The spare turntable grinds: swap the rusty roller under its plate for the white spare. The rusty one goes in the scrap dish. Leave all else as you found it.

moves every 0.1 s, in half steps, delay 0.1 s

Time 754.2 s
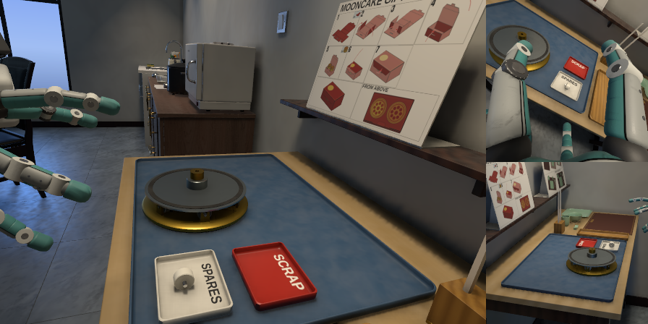C520 R453534332576549542520544412158t500410647i585472647m553573647r447573647l415472647e392407335

hold
R503496509501494504500t500504500i496501500m498497500r502497500l504501500
R507490521502486510500t500507500i493502500m496494500r504494500l507502500
R514482539503474523500t500510500i491503500m494492500r506492500l509503500
R521476560503462535500t500510500i491503500m494492500r506492500l509503500
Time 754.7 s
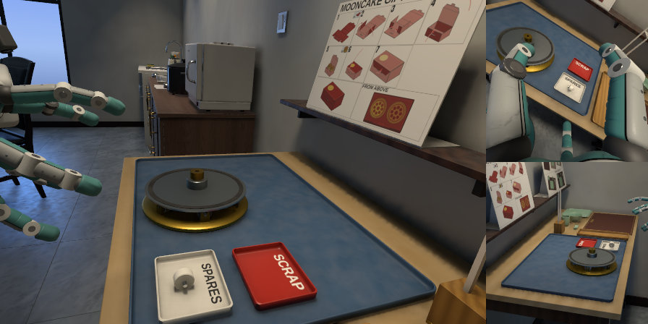C520 R454533336567554550525547415149t500417647i578474647m548567647r451567647l422474647e393405340

R527470575497456542500t500508500i490503500m494492500r506492500l510503500
R527466583489456545500t500506500i490503500m494491500r506491500l510504500
R527464585479460543500t500505500i490504500m494491500r506491500l510504500
R525464585472468534500t500506500i490504500m494491500r506491500l510503500
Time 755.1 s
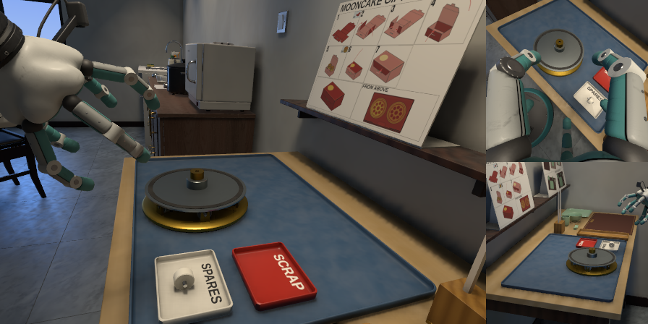C520 R459526353529575560535550421125t500427647i566478647m541556647r459556647l434479647e392401357

R524466583467472527500t500507500i490504500m494491500r507491500l510503500
R524466583464476521500t500507500i489503500m493491500r507491500l511503500
R524466583462480510500t500508500i489503500m493491500r507491500l511503500
R522466582461482502500t500508500i489503500m493491500r507491500l511504500
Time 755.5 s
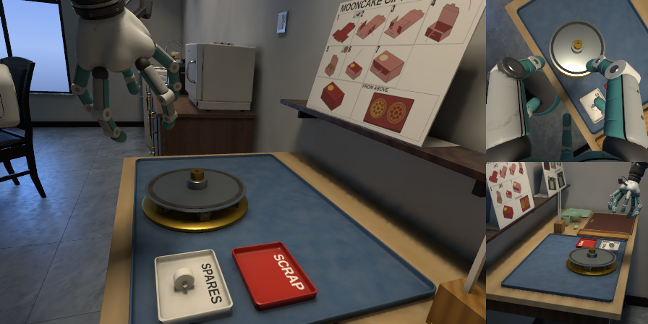C520 R463520371507591540544533417102t500436647i554482647m533546647r467546647l446482647e384398369

R521466586463484492500t500509500i489504500m493491500r507491500l511504500
R520466590464488482500t500509500i489504500m493491500r507491500l511504500
R519468588468488475500t500509500i489504500m493490500r507490500l511504500
R516470579476490470500t500510500i489504500m493490500r507490500l511504500
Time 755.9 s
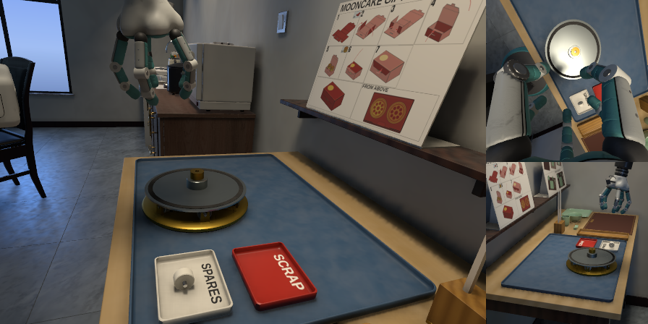C520 R468513389515598515555504416077t500447647i541487647m525535647r475535647l459487647e373398371

R514474567486492472500t500510500i489504500m493490500r507490500l511504500
R509482544494494477500t500511499i494502499m496495499r504495499l506502499
R506490525498496486500t500511499i494502499m496495499r504495499l506502499
Rt500511500i495501500m497496500l505501500
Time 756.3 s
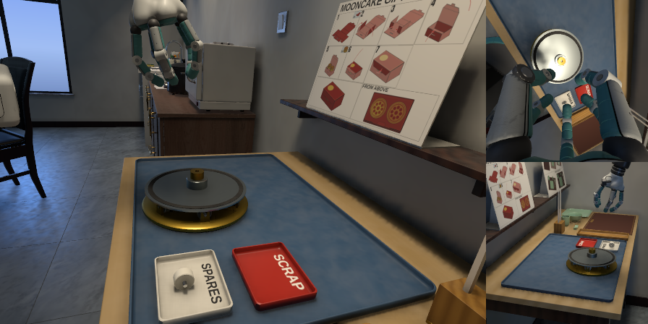C520 R470509399531595509558489419054t500460646i531490647m519526647r481526647l469490646e367398369

Rt500511500i496501500m498497500r502497500l504501500
R500500498t500504498i491502497m495493497r505493497l508502497
Rt500501500i499500500m500499500r499500500l501500500
R500502498t500502501r499501501
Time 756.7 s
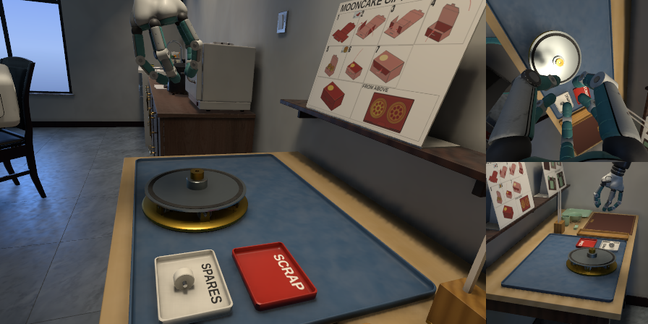C520 R470509399531595509558489419039t500469645i525492645m515521645r485521645l475492645e367398368

R500512498t500510497i490504495m493491495r506491495l511504495e500512500
R500528498t500500501i502500500m501502500r499501500l499500500e498530500
R500544500t500499500i503499501m502503501r499502501l497499501e500542500
R500552500t500497502e504544501
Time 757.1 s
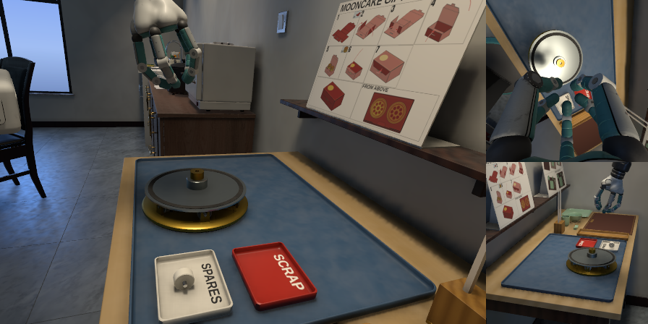C520 R470515399531595509558489419037t500471646i525492645m515521645r485521645l476492645e367404369

R500552498e506542501
R500544498e502542500
R500538498e498542500
R500528500e492544497
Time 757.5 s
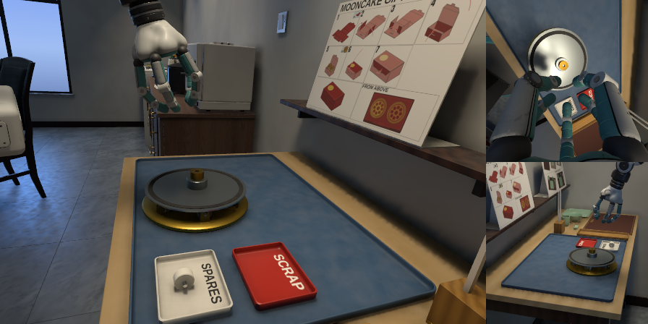C520 R470525399531595509558489419041t500471647i527491646m517523646r484523646l473491646e368413369

R500514498e492528497
hold
hold
hold
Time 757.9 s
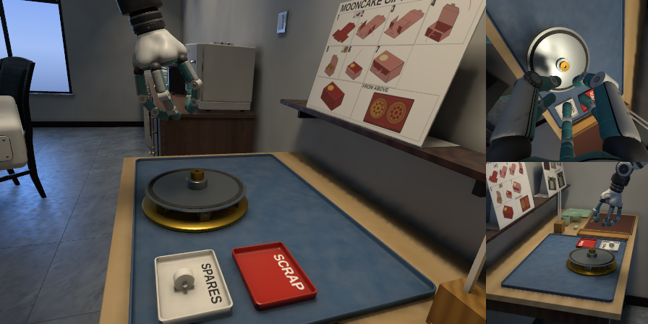C520 R470527399531595509558489419041t500471647i527491646m517523646r484523646l473491646e367416368

hold
R502508500502506498500
R504516503506514499500
R506520503510526500500
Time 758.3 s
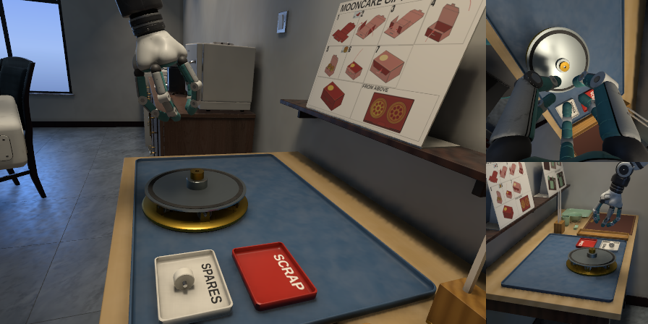C520 R471528400532594509554490416041t500471647i527491646m517523646r484523646l473491646e368416369

R506522501514536502500
R506522501518548503500
R506520503522558501500
R504520503524562504500
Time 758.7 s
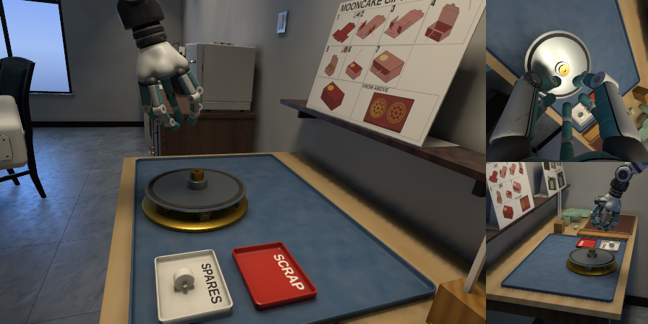C520 R472533400534594510523502403041t500471647i527491646m517523646r484523646l473491646e371416370

R504518501524562504500
R506518501523562506500
R504520503523562506500
R506520503523564508500
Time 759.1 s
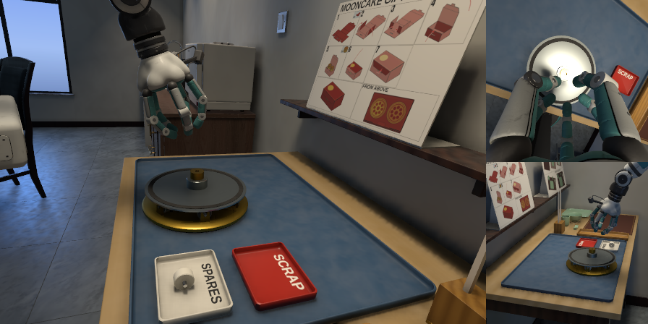C520 R473537401535593510477519405041t500471647i527491646m517523646r484523646l473491646e375416371

R506520501523564508500
R506520501523562506500
R504520501523560506500
R504520503519554505500
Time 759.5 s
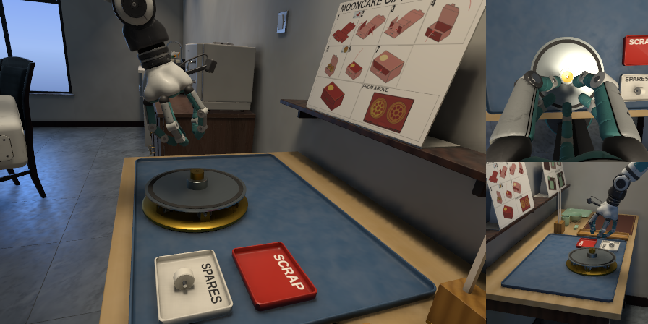C520 R474542402534593510437531429041t500471647i527491646m517523646r484523646l473491646e380416372

R506518503515544504500
R504518501512530504500
R504516501508518501500
R502510500504508501500
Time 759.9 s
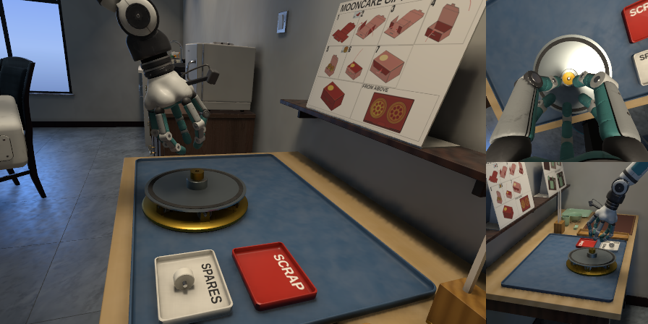C520 R475546402535593510421535450041t500471647i527491646m517523646r484523646l473491646e384416374

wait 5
R500498498
hold
hold
hold
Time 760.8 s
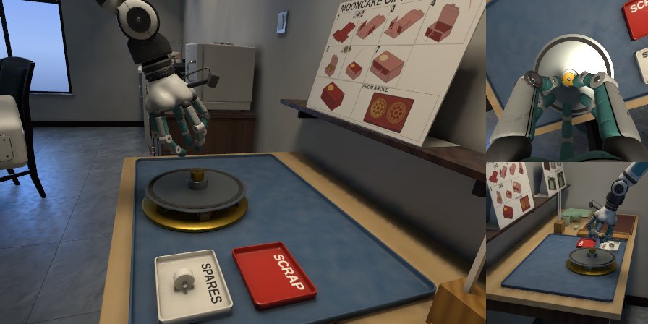C520 R475546402534593511420535450041t500471647i527491646m517523646r484523646l473491646e385416374

R514512498495502519500
R528528500488502539500
R534542503486502548500
R526546502487502545500
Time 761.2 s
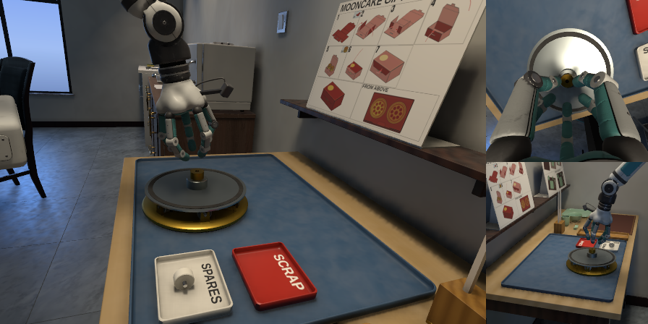C520 R479551403513599504414513450041t500471647i527491646m517523646r483523646l473491646e400419379

R512544500491500529500
R502538500t500502500i499500500m499499500r500499500l501500500
R496530499t500506500i496501500m497496500r502496500l504501500
R498520498
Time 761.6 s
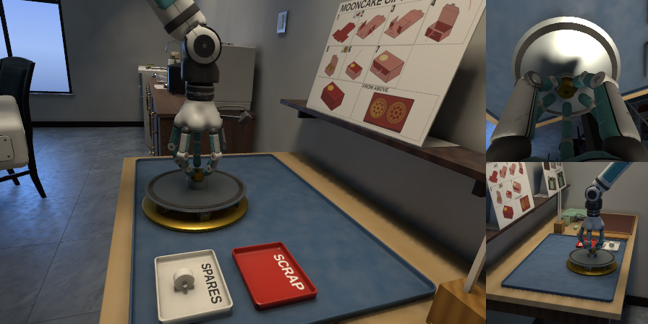C520 R480560403500600500414499450038t500474647i526491646m516522646r484522646l474491646e413424382

R498512498t500506500i496502500m497496500r503497500l504502500
Rt500506500i496502500m497496500r503497500l504502500
Rt500501499i496502500m497496500r503497500l504502500
Rt500500499i495501500m497496500r499500500l500499500
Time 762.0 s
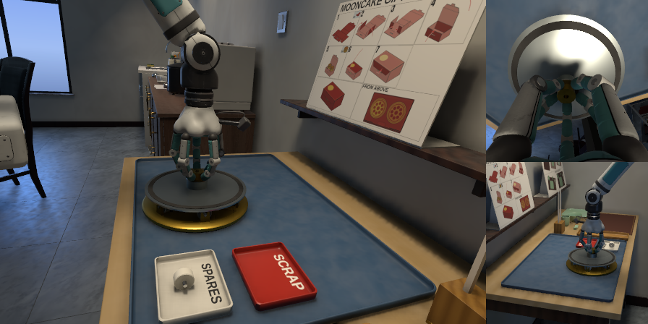C520 R480562403500600500414500450029t500478647i522493647m513518647r486519647l477493647e414425383

Ri495501500m500500499r499500500l499500500
Rt500502499i499500499m499498499r501498499l503501499
R498498500500494500500t500506498i495502497m496494497r505493497l509504497
R498498500500458500500t500509496i491503494m493490495r508489494l514505494
R498498498500418500500t500509496i489504494m492490494l513505493
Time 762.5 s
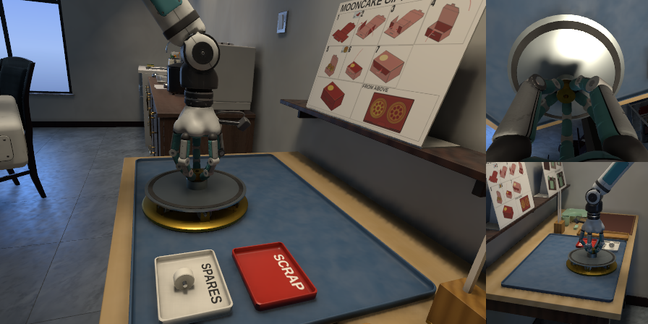C520 R480562403500600500416500445027t500478647i520494646m512517647r487518646l478492647e414425383

R498498498500398500500t500509496i488502494m493488493r508490494l512507493
R498498498500392500500t500510495i487500494m495485492r512491493l513511492
R498498498500392500500t500512494i485498493m496482491r516492492l513514491
R498496498500392500500i483495493r518495493l512515492
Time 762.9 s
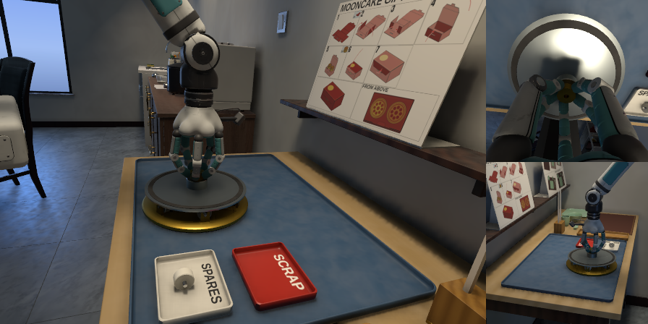C520 R480562403500600499474500403026t500479646i520499645m508519646r483513646l481489646e414425383

R498496498500392500500i483495492m497482491l512515492
R501498496502392500500i482497491m494483491l512512492
R501498496502392500500i482501491m490485491r512490492l513508492
R500498498500394500500i484505491m487487491r509489493l514504493
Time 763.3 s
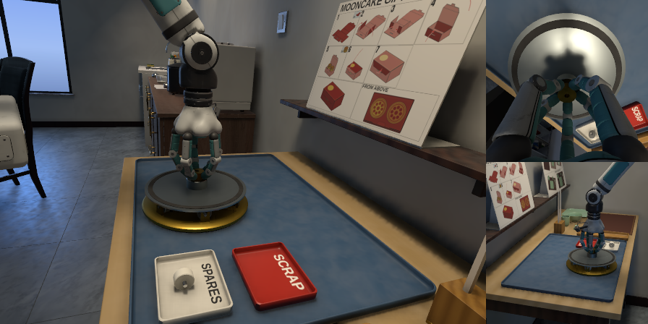C520 R480562403500600500550500414026t500479646i519491646m516514646r490518646l479497646e413425382

R500498498500394500500
R500498498500394500500i484506491r508489493l514502493
R500498498500394500500
R500498498500392500500
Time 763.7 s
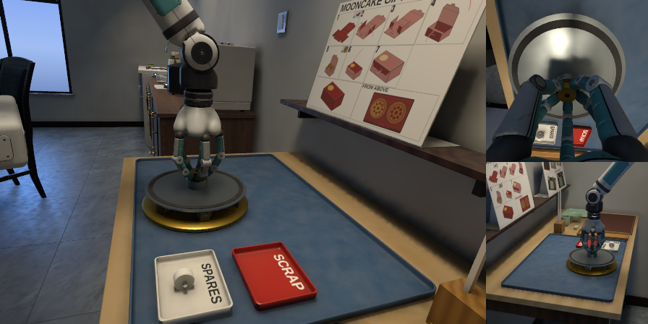C520 R480562403500600501596500473026t500479647i520492646m514516646r489517646l480495646e414425382

R501498496500392500500
R499498496500394500500
R499498496500394500500i483505491l514502493
R499498496500394498500
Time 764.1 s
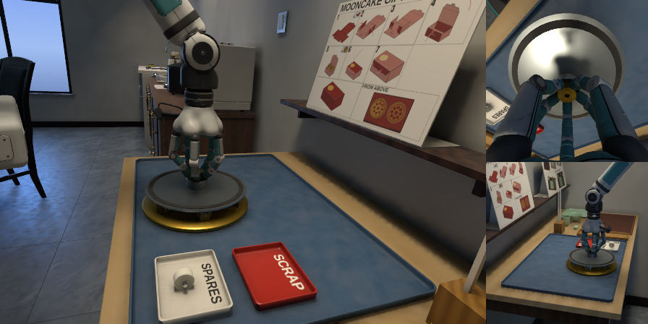C520 R480562403499600501587500549026t500479646i520493646m514516647r489517646l480495646e414425382

R501498496500394498500
R501498496498394500500i483505491m487487490l515501493
R501498496498392500500
R501498496500392500500
